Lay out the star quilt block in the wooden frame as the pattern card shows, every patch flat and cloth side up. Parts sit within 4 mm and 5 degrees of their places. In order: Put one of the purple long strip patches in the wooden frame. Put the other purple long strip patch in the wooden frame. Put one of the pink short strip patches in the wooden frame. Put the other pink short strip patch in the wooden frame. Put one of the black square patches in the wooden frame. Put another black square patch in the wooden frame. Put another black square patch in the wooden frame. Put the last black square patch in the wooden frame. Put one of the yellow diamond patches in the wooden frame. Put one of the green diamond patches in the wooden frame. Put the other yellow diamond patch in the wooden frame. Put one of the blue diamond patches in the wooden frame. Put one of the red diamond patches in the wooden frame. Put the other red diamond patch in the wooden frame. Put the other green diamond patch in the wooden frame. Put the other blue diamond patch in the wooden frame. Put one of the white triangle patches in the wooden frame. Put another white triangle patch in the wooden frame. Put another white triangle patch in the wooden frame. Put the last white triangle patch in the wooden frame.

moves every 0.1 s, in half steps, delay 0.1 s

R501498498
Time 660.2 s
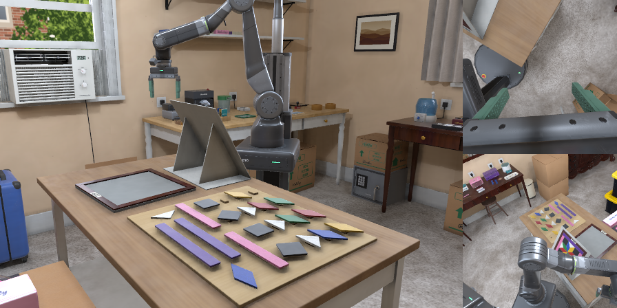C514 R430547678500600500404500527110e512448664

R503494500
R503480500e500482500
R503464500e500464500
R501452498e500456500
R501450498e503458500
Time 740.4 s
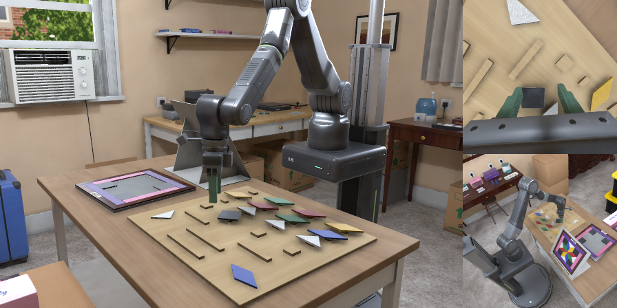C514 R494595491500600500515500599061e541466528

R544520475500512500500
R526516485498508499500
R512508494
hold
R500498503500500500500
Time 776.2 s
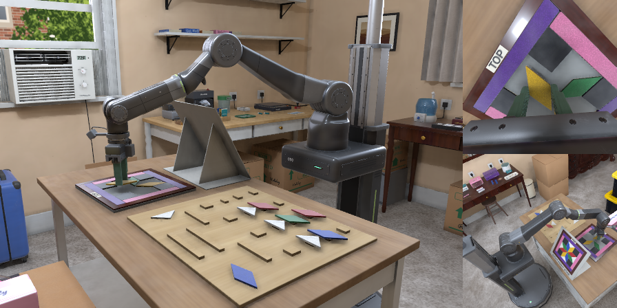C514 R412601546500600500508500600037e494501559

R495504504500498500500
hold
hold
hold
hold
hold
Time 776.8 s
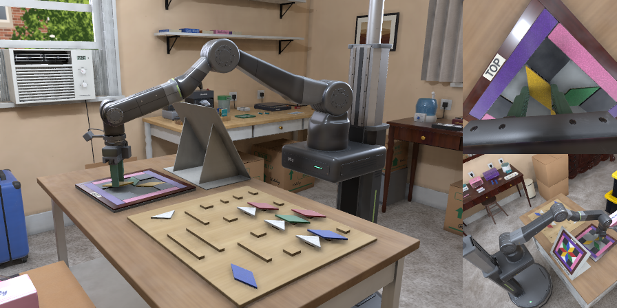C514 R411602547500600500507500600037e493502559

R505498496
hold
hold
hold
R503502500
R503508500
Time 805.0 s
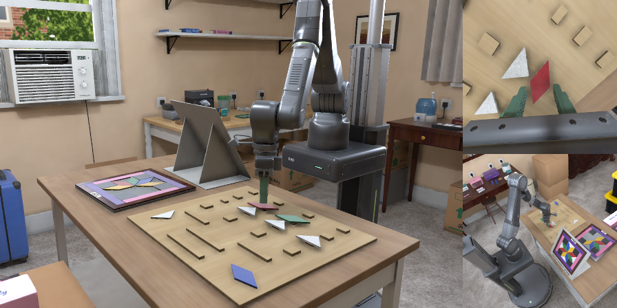C514 R523598503500600500514500599045e555457529

hold
R500512503
R499526504
R499526504
R500516503
hold
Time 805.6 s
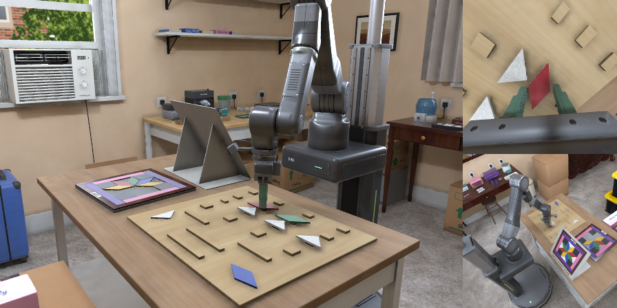C514 R523603504500600500514500599045e554460526

hold
R500498503500500500488
hold
hold
hold
hold
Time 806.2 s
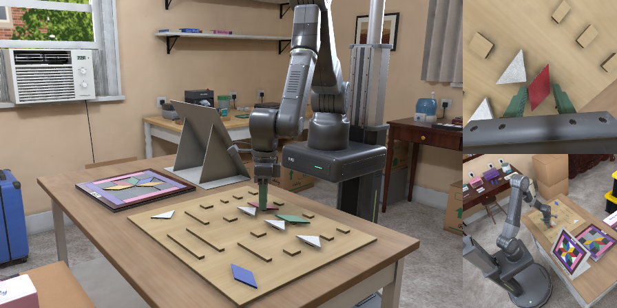C514 R523604504500600500514500599037e554461526

hold
R499496502
R495482504
R487466508
R463460519
R437462530498498499500
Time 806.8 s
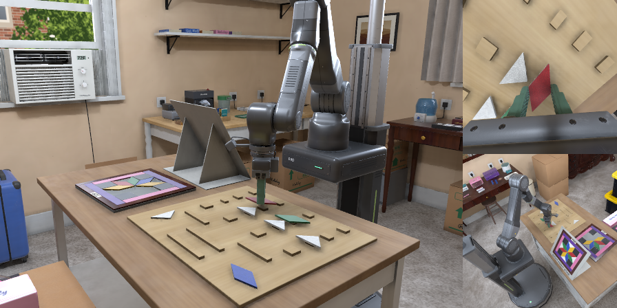C514 R517597506500600500514500599037e553457531

R417472540
R408480545500498500500
R402488546
R402494546502498501500
R401496548500496503500
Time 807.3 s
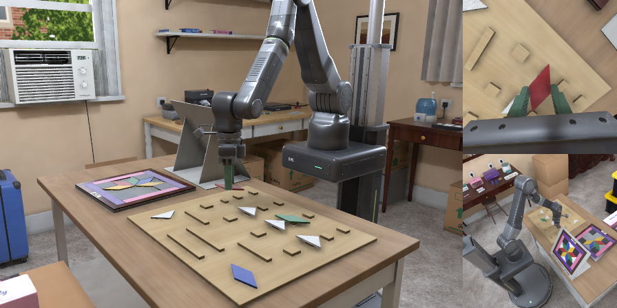C514 R494593517501600500512500599037e539458541

R402498546
R404500547500498500500
R402502546500498500500
R402504546
R402506546500498503500
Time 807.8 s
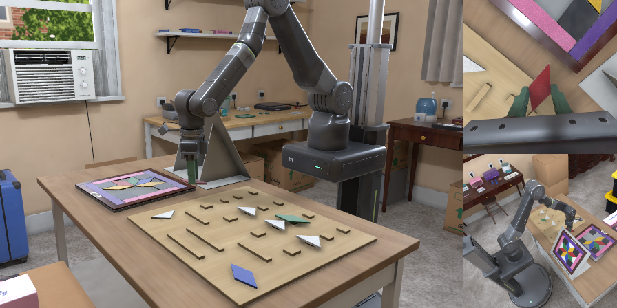C514 R467594529501600500510500600037e523464549

R402508546
R403512545500498500500
R411516541500498500500
R421518538
R437520530500498503500
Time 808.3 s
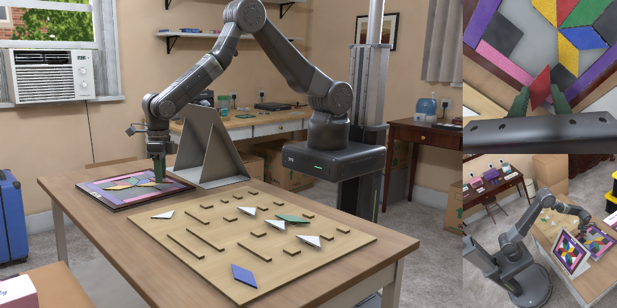C514 R442598541501600500508500600037e509476555

R452520524
R472518514
R485512506500500500500
R496506502
hold
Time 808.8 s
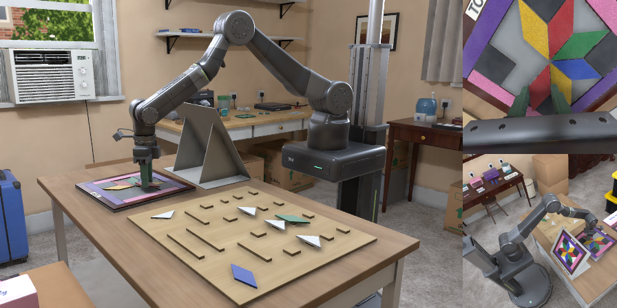C514 R434602545500600500507500600037e503483557

hold
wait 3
R502498497
hold
hold
hold
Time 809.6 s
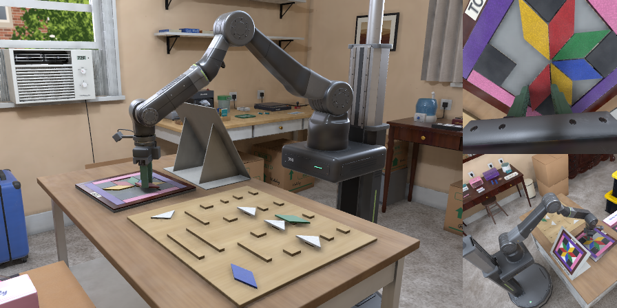C514 R434602544500600500507500600037e503483556

R504504501
R504508501
R504510501
R502506501
R503502502
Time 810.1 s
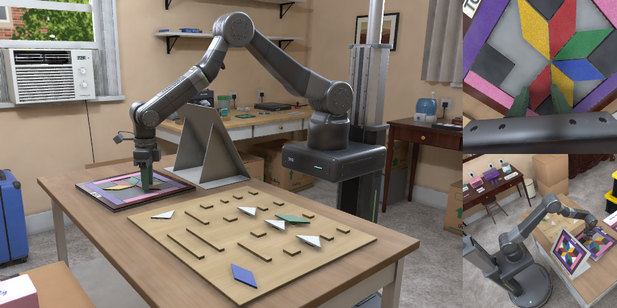C514 R435604544500600500507500600037e503484556

R503500502500500500510
R503498502500500500505
hold
hold
hold
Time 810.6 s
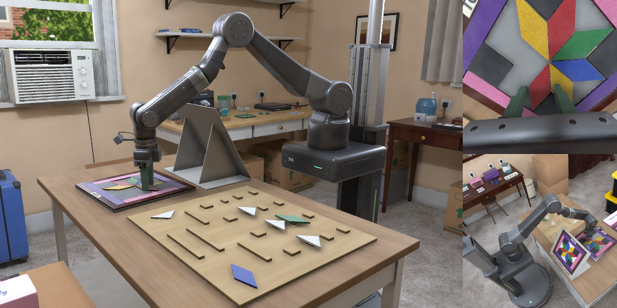C514 R435604545500600500507500600047e503484556

hold
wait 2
R506480499
R512462494
R532450481500500500503
R554450468500502500500
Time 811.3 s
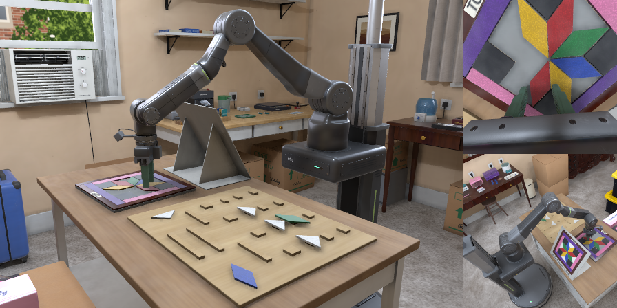C514 R436599544500600500507500600042e506479556

R574458456
R586470450
R591480446500502500500
R594486446
R594492446
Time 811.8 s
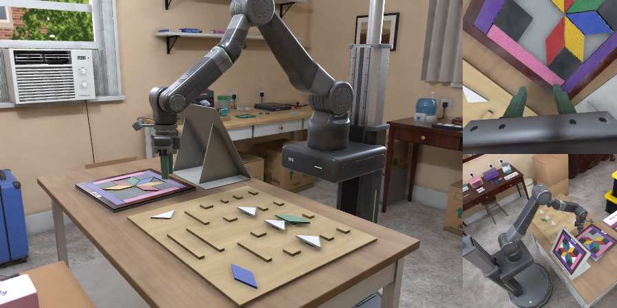C514 R457591531500600500509500600045e521465550

R594494446
R594494446500502500500
R594496446
R594498446
R594500446498502499500
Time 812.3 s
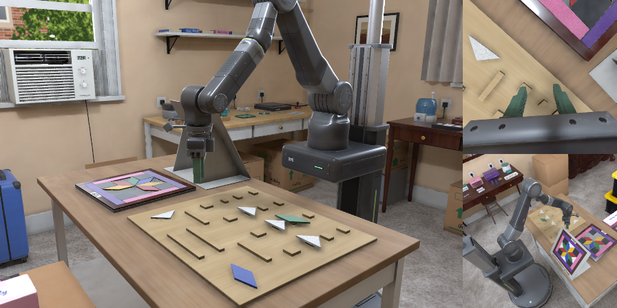C514 R483590516499600500510500599045e536459542

R591500446
R593502447
R594504446501502498500
R594504446
R591506446
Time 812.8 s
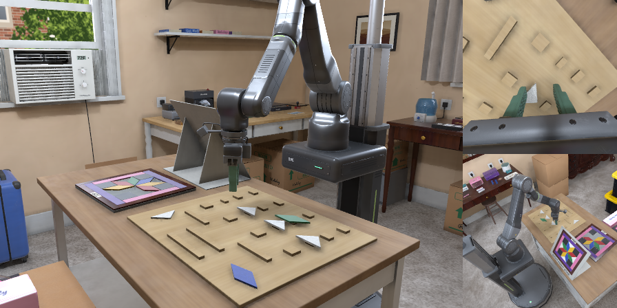C514 R508591501500600501512499599045e551456533

R593508447498502499500
R593512447
R589516449
R577518455500502500500
R563520463
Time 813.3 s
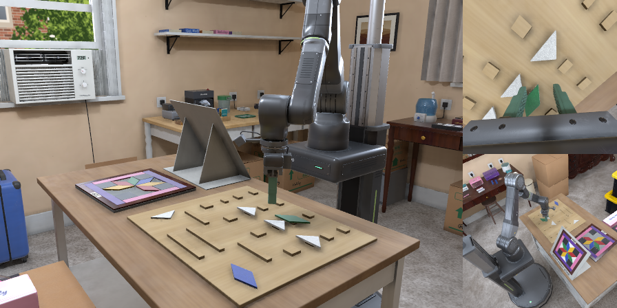C514 R532594486500600500513500599045e565458524

R545520477
R527516488
R511508496
hold
R502500501
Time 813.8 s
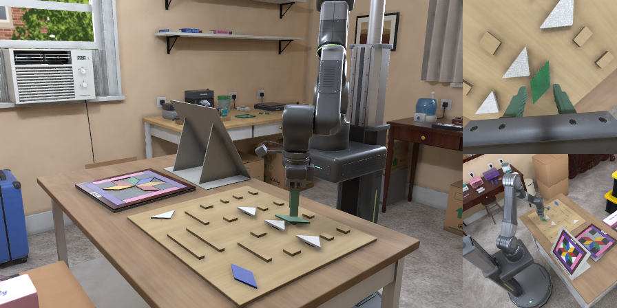C514 R540598481500600501514499599045e568461520

hold
hold
hold
R499496504
R498496506
R498498506
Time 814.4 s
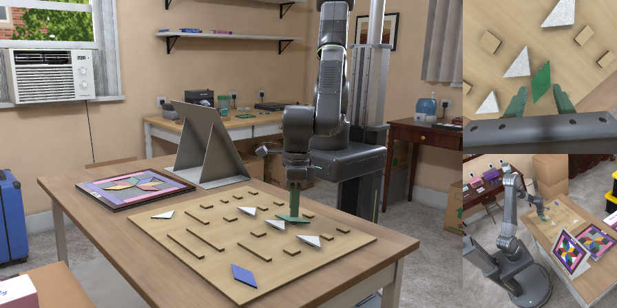C514 R540598481500600500514500599045e568461520

hold
hold
hold
R500512503
R499524504
R499524504
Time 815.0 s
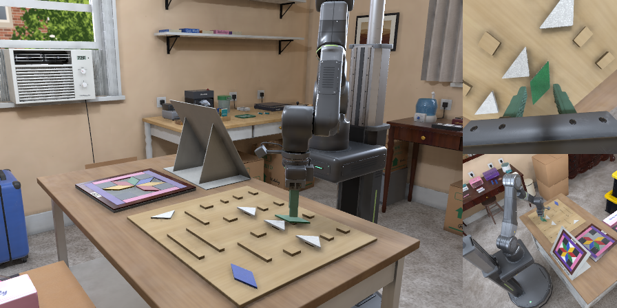C514 R540601481500600501514499599045e568463518

R499516504
R500508503
hold
hold
R500496503499500502489
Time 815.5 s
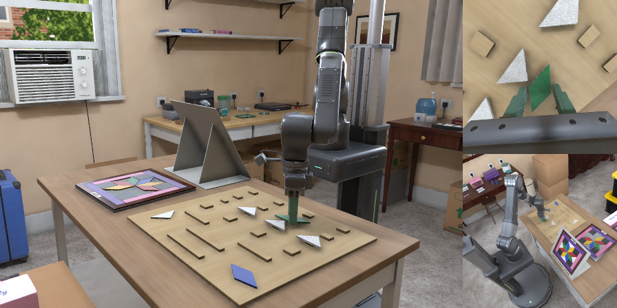C514 R540604481500600501514499599045e567464517

hold
R500498503
hold
hold
hold
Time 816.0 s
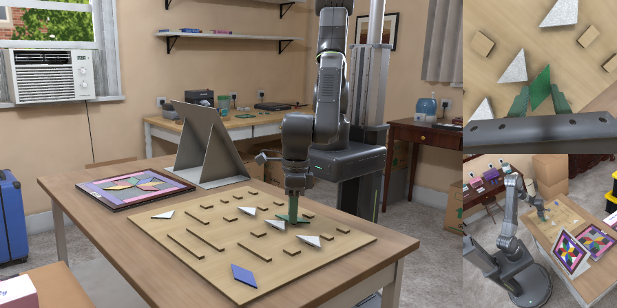C514 R540604481499600500514500599037e567464517

R500496503
R495482506498502499496
R486466509
R463460522500506500500
R440466532500512500500
R423474542500514500500
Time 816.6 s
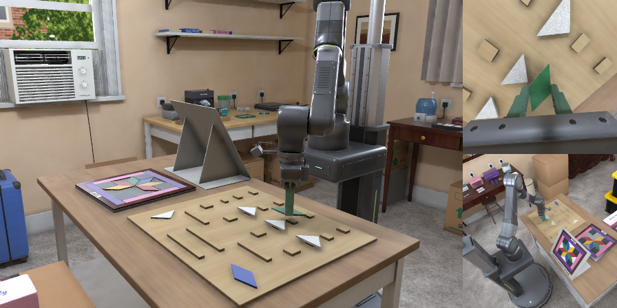C514 R534597484500600500517500599037e563459523

R413480545500516500500
R409486547502516501500
R410492549502516501500
R410494549500516500500
R408494548500518500500
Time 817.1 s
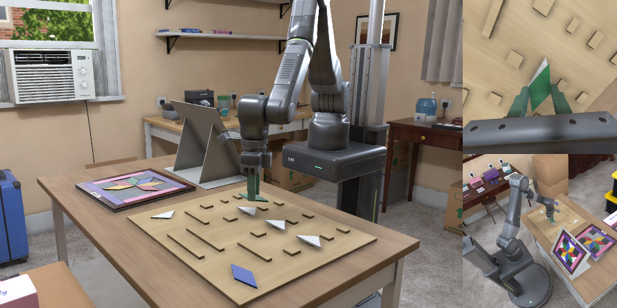C514 R511594496500600500532500595037e549459531

R408496548500518500500
R408498548500516503500
R408500548500516503500
R408500548500516500500
R408502548500516500500
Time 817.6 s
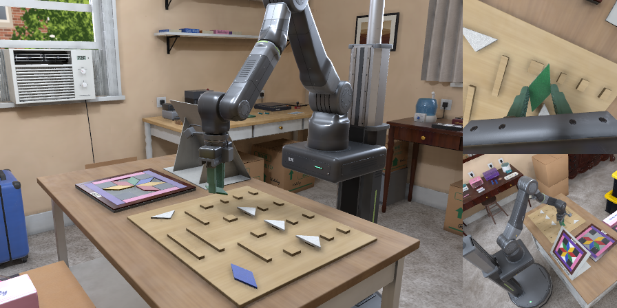C514 R483593510500600500548500588037e534463539

R409502547502516501500
R411502548502516501500
R411504548499518502500
R409506547499518502500
R409508547500516500500
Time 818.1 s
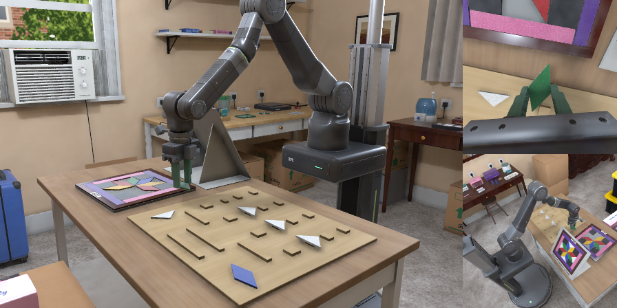C514 R460594522500600500560500580037e519470546

R409508547500516500500
R411510548500516503500
R416514544500516503500
R425516539500514500500
R441518531500512500500
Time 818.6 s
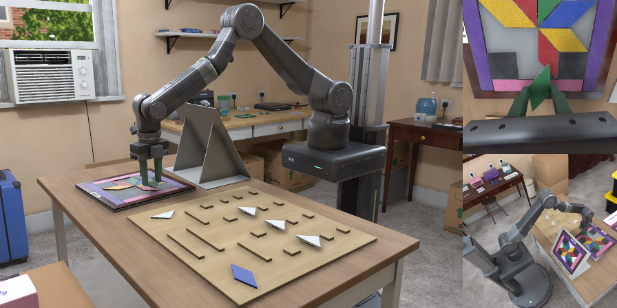C514 R436598534500600500571500570037e505483552

R456518525502508501500
R474516515500506503500
R484510508
R495504504
R500500500500500500500
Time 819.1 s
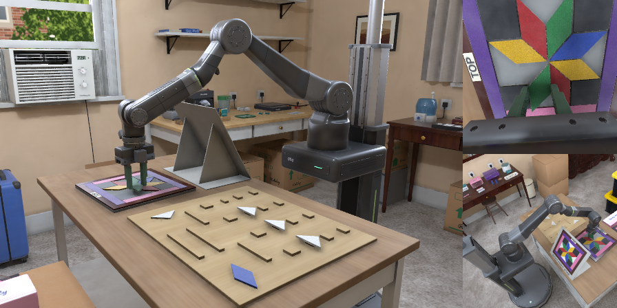C514 R427602539500600500575500566037e501489554

hold
R503498500
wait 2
R504498498
hold
R504498498
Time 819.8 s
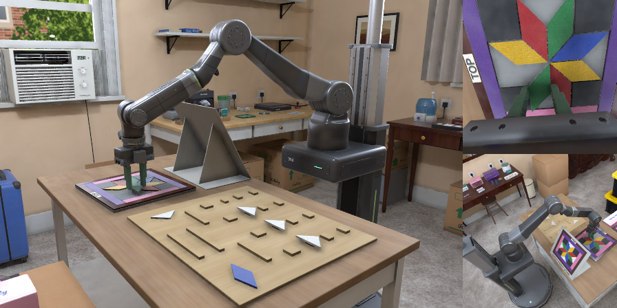C514 R427602538500600500575500566037e501489554

hold
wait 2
R503502500
R503508500
R503510500
R501508498500500500510
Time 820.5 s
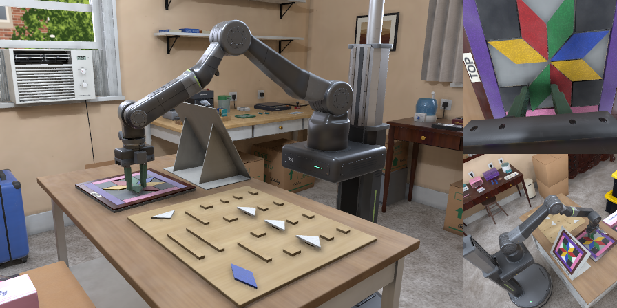C514 R427603538500600500575500566037e501490554

R503502500500500500505
R502500501
R502498501
hold
hold
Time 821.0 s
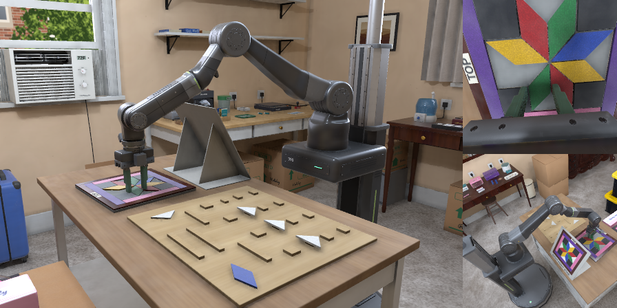C514 R427604538500600500575500566042e500491554

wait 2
R505480496
R510464487500500500503
R524456468500498500500
R537458448
R549466429500496500500
